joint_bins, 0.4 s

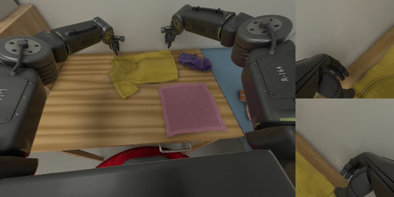R joints 98 23 -114 52 89 -45 34, 734 -187 872, 1 0 -100, 100 4 1, 26, tips 12 20 104, 18 59 105, 3 59 105, -11 59 102, -23 61 92. L joints 93 13 -112 47 84 -45 39, 737 114 843, 1 0 -100, -100 6 -1, 26, tips 12 -20 104, 18 -59 105, 4 -59 105, -11 -59 102, -23 -61 92. Torso joints 605. Base. Head -6 57. Camera 125 -7 1265, 53 -5 -84, -10 -100 0

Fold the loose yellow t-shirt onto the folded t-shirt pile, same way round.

137 134 127 141 123 128 137 83 128 128 128 128 128 128 128 128 128 128 128 128 128 128 128 136 134 128 142 122 127 137 82 128 128 128 128 128 128 128 128 128 128 128 128 128 128 128 128 128 128 128 128 128
